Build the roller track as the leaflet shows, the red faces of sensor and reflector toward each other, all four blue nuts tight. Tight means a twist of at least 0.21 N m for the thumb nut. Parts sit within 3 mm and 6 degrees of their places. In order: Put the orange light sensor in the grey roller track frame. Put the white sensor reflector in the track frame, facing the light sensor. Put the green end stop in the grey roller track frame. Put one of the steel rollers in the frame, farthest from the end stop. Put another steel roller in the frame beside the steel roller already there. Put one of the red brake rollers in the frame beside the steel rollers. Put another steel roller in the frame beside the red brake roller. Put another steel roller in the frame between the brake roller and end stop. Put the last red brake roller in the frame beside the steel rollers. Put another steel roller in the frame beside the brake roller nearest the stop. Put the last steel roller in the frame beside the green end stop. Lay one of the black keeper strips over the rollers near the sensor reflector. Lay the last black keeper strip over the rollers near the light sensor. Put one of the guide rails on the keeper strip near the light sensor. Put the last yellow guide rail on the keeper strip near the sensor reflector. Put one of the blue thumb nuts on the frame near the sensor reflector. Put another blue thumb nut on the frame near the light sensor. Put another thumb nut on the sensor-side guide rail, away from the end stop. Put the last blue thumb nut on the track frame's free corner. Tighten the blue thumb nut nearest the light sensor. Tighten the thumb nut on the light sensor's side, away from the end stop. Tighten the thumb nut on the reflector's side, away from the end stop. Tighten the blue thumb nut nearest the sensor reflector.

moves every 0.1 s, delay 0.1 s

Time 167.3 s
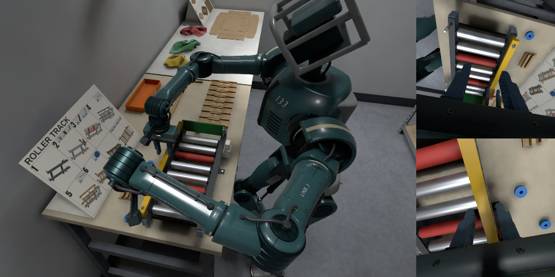C545 R462679416500600499402500521032e496626487 L465648348508594534403500522045e529612299

R496497556500500499500
R496502558
R496505558
R496506559
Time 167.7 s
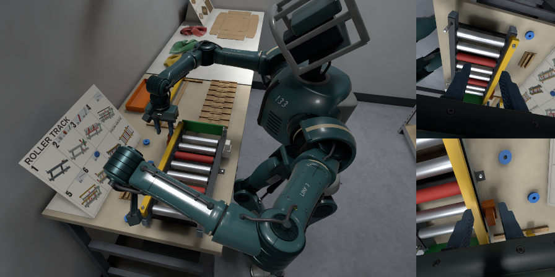C545 R461677438500600499402501521039e500626502 L465648348508594534403500522045e529612299

R497507559
R497507559
R496506559
R496505558
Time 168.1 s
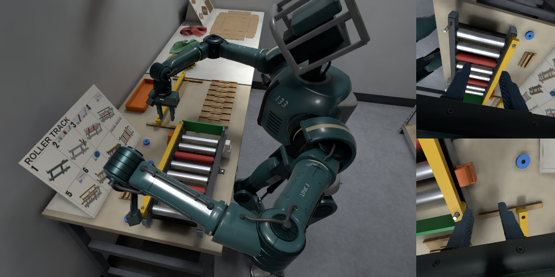C545 R459680466500600499402500521039e511628524 L465648348508594534403500522045e529612299

R496505558
R496506560501501500500
R496506560
R497506559
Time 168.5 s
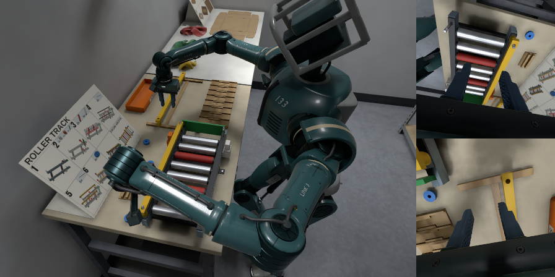C545 R458682489500600499402500522039e519629532 L465648348508594534403500522045e529612299

R497506558e517499515
R496506559e515499512
R496506556e512501509
R497509552e508502506
